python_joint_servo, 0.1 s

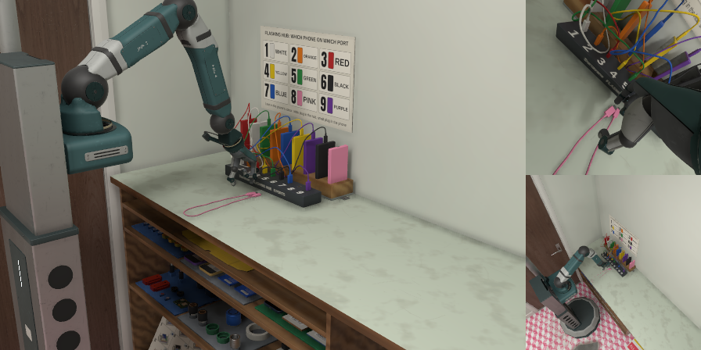R joints -4 54 110 -13 0, 571 52 45, -14 -1 -99, 99 7 -14, 39, tips 15 10 115, 15 84 116, 6 43 74. Torso joints 741. Base. Camera -550 -1573 732, 56 76 -32, 80 -60 -1
arm.servo_j([-0.071, 0.934, 1.926, -0.225, 0.003])
arm.gripper.move(0.039)
arm.move_thumb(0.015, 0.010, 0.115)
arm.move_index(0.015, 0.084, 0.116)
arm.move_middle(0.006, 0.043, 0.074)
torso.move(0.741)
base.move(0.000, 0.000, 0.000)

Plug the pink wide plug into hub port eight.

arm.servo_j([-0.065, 0.928, 1.959, -0.253, -0.002])
arm.gripper.move(0.047)
arm.move_thumb(0.014, 0.005, 0.123)
arm.move_index(0.015, 0.090, 0.125)
